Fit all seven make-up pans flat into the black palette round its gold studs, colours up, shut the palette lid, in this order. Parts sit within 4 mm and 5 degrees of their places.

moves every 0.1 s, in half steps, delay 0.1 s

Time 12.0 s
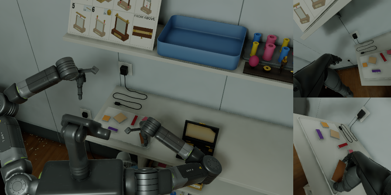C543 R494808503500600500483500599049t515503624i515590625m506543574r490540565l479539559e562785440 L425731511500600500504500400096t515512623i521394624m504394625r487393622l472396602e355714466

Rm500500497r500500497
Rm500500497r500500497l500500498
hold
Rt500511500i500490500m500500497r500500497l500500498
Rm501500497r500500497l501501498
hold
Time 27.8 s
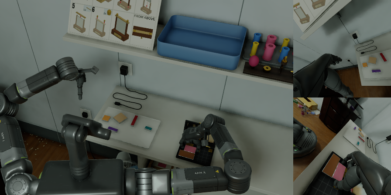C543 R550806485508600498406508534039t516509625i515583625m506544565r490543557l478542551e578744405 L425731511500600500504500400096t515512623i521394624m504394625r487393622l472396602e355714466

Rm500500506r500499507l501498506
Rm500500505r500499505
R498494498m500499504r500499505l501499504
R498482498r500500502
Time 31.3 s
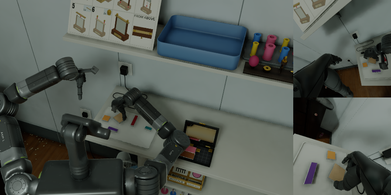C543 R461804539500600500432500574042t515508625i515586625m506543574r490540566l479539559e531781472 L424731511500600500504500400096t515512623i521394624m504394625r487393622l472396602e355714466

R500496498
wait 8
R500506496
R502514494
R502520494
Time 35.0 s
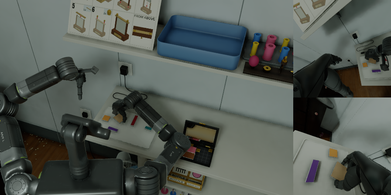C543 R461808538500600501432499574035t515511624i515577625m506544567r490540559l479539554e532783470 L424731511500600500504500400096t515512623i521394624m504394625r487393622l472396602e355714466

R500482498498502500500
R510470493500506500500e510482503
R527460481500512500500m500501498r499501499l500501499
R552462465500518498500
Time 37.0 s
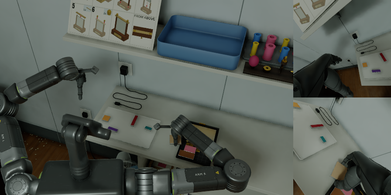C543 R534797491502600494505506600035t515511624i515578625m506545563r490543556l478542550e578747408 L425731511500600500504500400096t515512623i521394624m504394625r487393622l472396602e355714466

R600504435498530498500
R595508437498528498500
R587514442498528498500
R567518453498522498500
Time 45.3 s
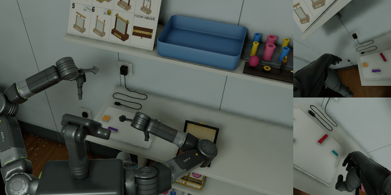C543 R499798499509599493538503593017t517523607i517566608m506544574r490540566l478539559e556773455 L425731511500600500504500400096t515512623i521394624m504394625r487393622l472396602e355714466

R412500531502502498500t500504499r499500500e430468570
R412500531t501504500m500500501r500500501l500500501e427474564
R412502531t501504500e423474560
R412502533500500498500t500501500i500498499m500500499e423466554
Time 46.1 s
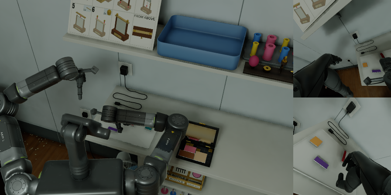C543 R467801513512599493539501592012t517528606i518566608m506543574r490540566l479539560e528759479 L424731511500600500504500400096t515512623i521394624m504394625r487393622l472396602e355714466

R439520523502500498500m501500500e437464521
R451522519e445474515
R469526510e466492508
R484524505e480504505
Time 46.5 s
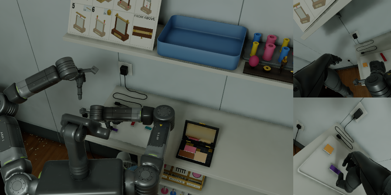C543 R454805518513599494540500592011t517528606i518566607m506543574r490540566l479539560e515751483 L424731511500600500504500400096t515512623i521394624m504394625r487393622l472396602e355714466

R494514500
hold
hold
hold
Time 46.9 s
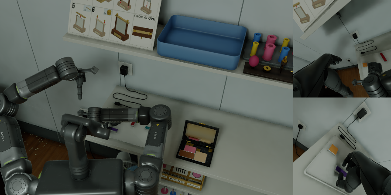C543 R452808518513599494540500592011t517528606i518566607m507543574r490540566l479539560e513752484 L424731511500600500504500400096t515512623i521394624m504394625r487393622l472396602e355714466

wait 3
R502500498
hold
R502498498
hold
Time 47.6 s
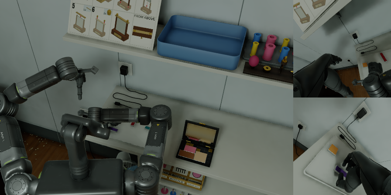C543 R452808518513599495540500592011t517528606i518566607m507543574r490540566l479539560e513752484 L424731511500600500504500400096t515512623i521394624m504394625r487393622l472396602e355714466

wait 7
R504504498500502500500
R506510498
R506514498500502500500
R502512498
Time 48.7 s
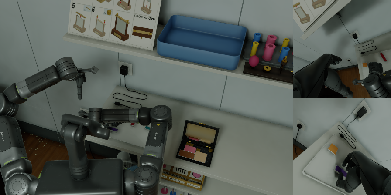C543 R453809518513599494541500591011t517528606i518566607m507543574r490540566l479539560e513752484 L424731511500600500504500400096t515512623i521394624m504394625r487393622l472396602e355714466

R500508498
R500506498
hold
hold
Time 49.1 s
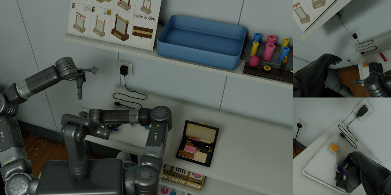C543 R453811518513599494541500591011t517528606i518566607m507543574r490540566l479539560e514754484 L424731511500600500504500400096t515512623i521394624m504394625r487393622l472396602e355714466

hold
Rt500505500i500496500
hold
Ri500496500
Ri500495500
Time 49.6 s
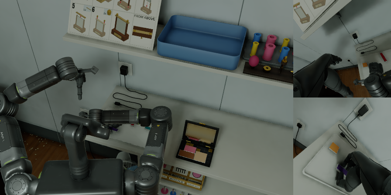C543 R453811518513599494541500591007t517532606i518563607m507543574r490540566l479539560e514754484 L424731511500600500504500400096t515512623i521394624m504394625r487393622l472396602e355714466

Rt500498500i500499500
R500498498t500500498i500497498m500500498r500500498l500500498
Rt501504497i501496497m500500497r500500497l501500497
Rm500500497
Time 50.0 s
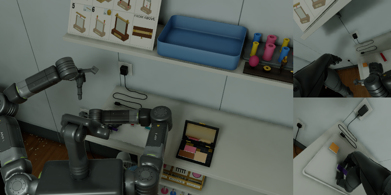C543 R453811518513599494541500591006t517531606i518561608m507543574r490540566l479539560e514754484 L424731511500600500504500400096t515512623i521394624m504394625r487393622l472396602e355714466

Rt501506498i501495498m500500497r500500497l501501497
Ri501494498m500500497r500500497
Rm500500497l500500498
Rm500500497r500500497l500500498
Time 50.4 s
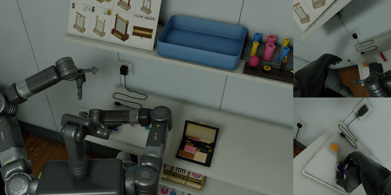C543 R453811518513599494541500591005t518532606i518561607m507544570r490540562l479540556e514754484 L424731511500600500504500400096t515512623i521394624m504394625r487393622l472396602e355714466

hold
R500496498m500500497r500501497l500501498
R500484498500498500500
R504470496500494500500m500500497r500501498l500501498
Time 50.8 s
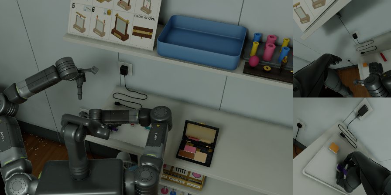C543 R453811518513599494541500591005t518532606i518561608m507544566r490541559l479540553e514754484 L424731511500600500504500400096t515512623i521394624m504394625r487393622l472396602e355714466

R520462491500486500500
R541464484498476500500m500501498r499501498
R563470479498466500500
R573476476496460500500t500506497m500501499l500501499e604480459
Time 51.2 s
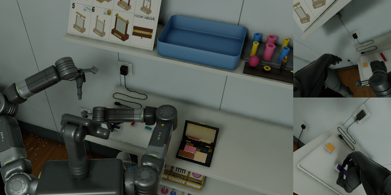C543 R458805517514599495530501595006t518532606i518561608m507544563r490541557l478541552e519751482 L424731511500600500504500400096t515512623i521394624m504394625r487393622l472396602e355714466

R579482474496458500500e611482448
R579486474496458500500r500502499
R579490474496458500500
R579490474496458500500
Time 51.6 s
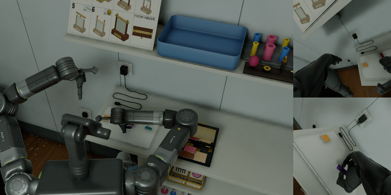C543 R473802512515599497503503600006t518532606i518561608m507545563r490543556l478542551e540747473 L424731511500600500504500400096t515512623i521394624m504394625r487393622l472396602e355714466

R579492474496460500500
R580494472496460500500
R580496472496458500500
R580496472496458500500
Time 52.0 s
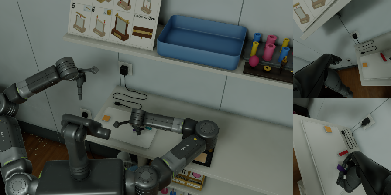C543 R488801507515599498476505597006t518532606i518561608m507545563r490543556l478542551e558748457 L425731511500600500504500400096t515512623i521394624m504394625r487393622l472396602e355714466

R579496474496458500500
R579498474496458500500
R579498474496458500500
R580500472496458500500
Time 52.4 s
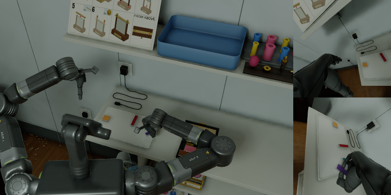C543 R504801502515599500450508586006t518532606i518561608m507545563r490543556l478542551e571750437 L425731511500600500504500400096t515512623i521394624m504394625r487393622l472396602e355714466

R578500472496458500500
R579500474496458500500
R579500474496458500500
R579502474496456500500
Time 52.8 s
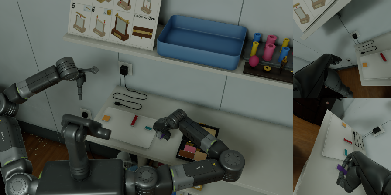C543 R519801498514599502429509569006t518532606i518561608m507545563r490543556l478542551e576751421 L425731511500600500504500400096t515512623i521394624m504394625r487393622l472396602e355714466

R578504472496456500500
R578506472496458500500
R571512476496460498500
R563516479498464498500
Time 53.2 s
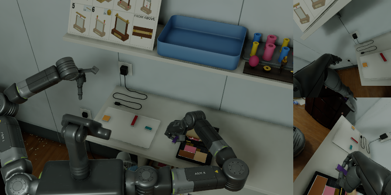C543 R534803493513599503412510547006t518532606i518561608m507545563r490543556l478542551e578751412 L425731511500600500504500400096t515512623i521394624m504394625r487393622l472396602e355714466

R543518484498474500500
R527518489498484500500
R510512495
hold
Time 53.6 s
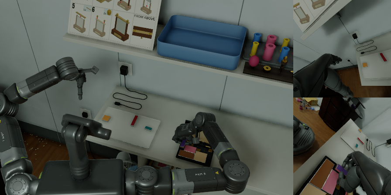C543 R542806490512599504406510532006t518532606i518561608m507545563r490543556l478542551e578751409 L425731511500600500504500400096t515512623i521394624m504394625r487393622l472396602e355714466

hold
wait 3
R496496498
hold
hold
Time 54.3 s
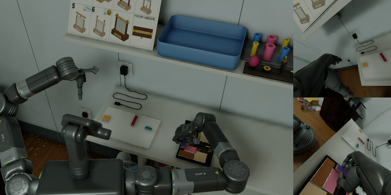C543 R542807490513599504406511532006t518532606i518561608m507545563r490543556l478542551e578751410 L425731511500600500504500400096t515512623i521394624m504394625r487393622l472396602e355714466

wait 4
R496502498502498498500
R494506496
R494512496
R496512498
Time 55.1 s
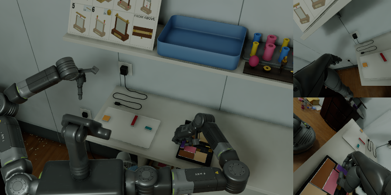C543 R542808490513599505406511531006t518532606i518561608m507545563r490543556l478542551e578751409 L425731511500600500504500400096t515512623i521394624m504394625r487393622l472396602e355714466

R498508498
hold
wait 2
Rt500503499i500497499
Rt500499500i500499500
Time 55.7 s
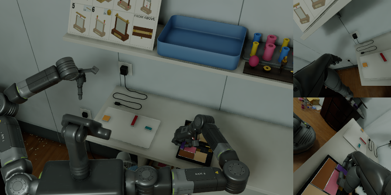C543 R542810490513599505406511531006t518532606i518561608m507545563r490543556l478542551e578751409 L425731511500600500504500400096t515512623i521394624m504394625r487393622l472396602e355714466

Ri500501500
Rt500498500i500502500
Ri500503500m500500501r500499501l500500501
Rm500499505r500498504l500498504
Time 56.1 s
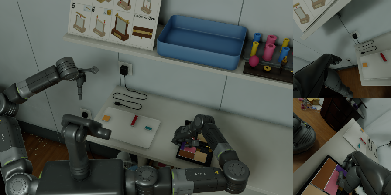C543 R542809490513599505406511531007t518531606i518562608m507545563r490543556l478542551e578751409 L425731511500600500504500400096t515512623i521394624m504394625r487393622l472396602e355714466

R498498498m500498507r500499503l500499503
Rm500498508r500498506l501498505
Rm500500506r500499504l501500503
Rm499501504l500500503
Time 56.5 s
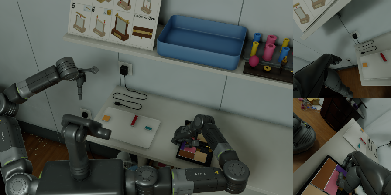C543 R542810490513599505406511531008t518530606i518564608m507543570r490542560l478540554e578751409 L425731511500600500504500400096t515512623i521394624m504394625r487393622l472396602e355714466

Rr500500502l500500502
R498494498m500500502r500500502
R498480498502500500500m500500501r500500502
R494466502504502500500t499497500i499503500r500500502l501500501
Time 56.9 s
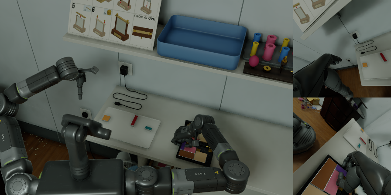C543 R542809490513599505406511531009t518530606i518564608m506543573r490541564l478540558e578751409 L425731511500600500504500400096t515512623i521394624m504394625r487393622l472396602e355714466

R477458513508502498500t499492501i499508500
R454460528512504499500t499491500i499510500
R425468546518506497500t499492500i499508500r500500501l500499501
R409478559520508499500
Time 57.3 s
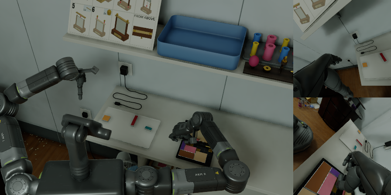C543 R538803492514599509406510533019t517523607i517571608m506543574r490541565l479540559e578751410 L425731511500600500504500400096t515512623i521394624m504394625r487393622l472396602e355714466

R398488567522506499500e490494572
R398496567522506499500e484492575
R398500567524508497500e480492579
R397508563524508497500e476498581
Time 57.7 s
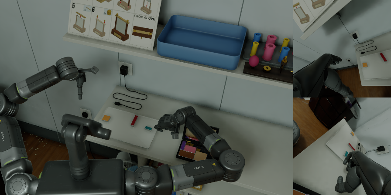C543 R520801505516596521408507539025t516519607i516575608m506543574r490541566l478539559e576750423 L425731511500600500504500400096t515512623i521394624m504394625r487393622l472396602e355714466

R405518559524508499500e470502581
R419526552520506499500
R444532535514504499500
R469530518510502499500
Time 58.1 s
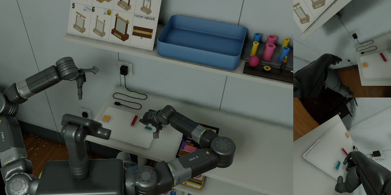C543 R503804518518592534410502544025t516519607i516575608m506543574r490541566l478539559e571750438 L425731511500600500504500400096t515512623i521394624m504394625r487393622l472396602e355714466

R488520505
R496508500
hold
R500498498
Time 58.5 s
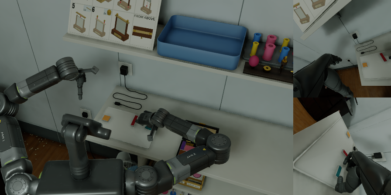C543 R499808521519591538410500545025t516519607i516575608m506543574r490541566l478539559e569752442 L425731511500600500504500400096t515512623i521394624m504394625r487393622l472396602e355714466

hold
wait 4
R500502494500502500500
R500508492
R500512492500502502500
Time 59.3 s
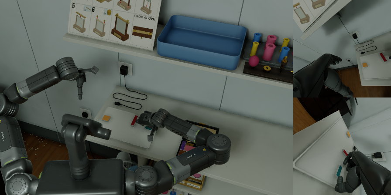C543 R499809520519591538411500545025t516519607i516575608m506543574r490541566l478539559e569752442 L425731511500600500504500400096t515512623i521394624m504394625r487393622l472396602e355714466

R500512496
R500508498
R498504500
R498500500
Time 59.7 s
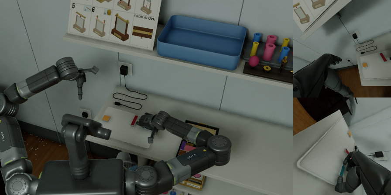C543 R499811520519591538411500546025t516519607i516575608m506543574r490541566l478539559e569753441 L425731511500600500504500400096t515512623i521394624m504394625r487393622l472396602e355714466

hold
hold
Rt501505500i501495500
hold
Ri500495500
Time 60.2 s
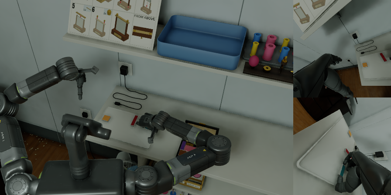C543 R499811520519591538411500546022t517521607i517573608m506543574r490541566l478539559e569753441 L425731511500600500504500400096t515512623i521394624m504394625r487393622l472396602e355714466

Rt500498500i500499500
Rt499500499i500497498m500500499r500500499l501500499
Rt500503499i501495498m500500497r500500497l501500497
Rt500505499i501494498
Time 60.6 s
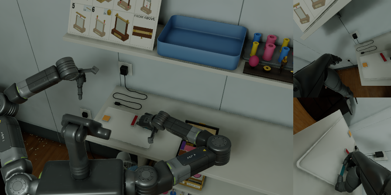C543 R499811520519591537411500546021t516521606i517570607m506544574r490540566l479539559e569753441 L425731511500600500504500400096t515512623i521394624m504394625r487393622l472396602e355714466

Ri501496499m500500497r500500497
Rt501507498i501494498m500500497r500500497l501501497
Rm500500497
Ri501493498m500500497r500500497
Rm500500497r500500497l500500498
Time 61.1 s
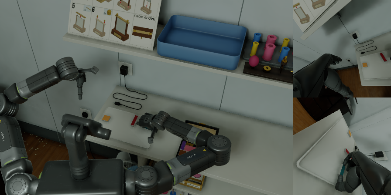C543 R499811520519591538411500546020t517522607i517570607m506544569r490540561l479540555e569753441 L425731511500600500504500400096t515512623i521394624m504394625r487393622l472396602e355714466

hold
R498496498m500500497r500501497l500500498
R498482496
R502466494
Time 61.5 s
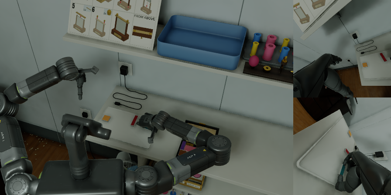C543 R499811520519591537411500546020t517522607i517570608m506544566r490540558l479540553e569753441 L425731511500600500504500400096t515512623i521394624m504394625r487393622l472396602e355714466

R521456479502498500500m500501498r499501499l500501499
R542460458502496502500
R569466438500496504500
R588474429500494504500r500501499l500501499
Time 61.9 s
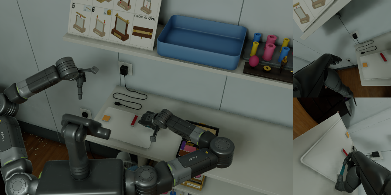C543 R503805516518591538410499545020t517522607i517570608m506544563r490542557l479541551e572752435 L425731511500600500504500400096t515512623i521394624m504394625r487393622l472396602e355714466

R602482429500494504500
R610488434500494504500
R611494438500494504500
R615498442500494504500
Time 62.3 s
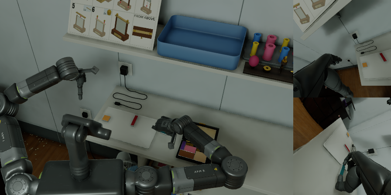C543 R521801503514591539409496541020t517522607i517570608m506545563r490542556l478541551e578752411 L425731511500600500504500400096t515512623i521394624m504394625r487393622l472396602e355714466

R617502448500494504500e497508410
R617504454500492504500e494514428
R612510464
R600516473500494502500
